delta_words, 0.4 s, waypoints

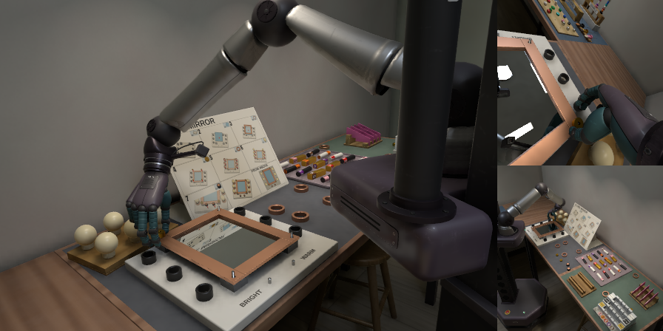R -218 372 694, 0 100 0, -22 0 -98, 43, tips 14 16 124, 24 74 125, 6 74 125, -10 40 66, -22 39 60. Base. Camera 436, -2 31 95, 100 6 0

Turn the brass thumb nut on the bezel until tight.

R left 16 near 29 tipaway 0 close 5t501504500i499500500m500500500l500500500 B500500500
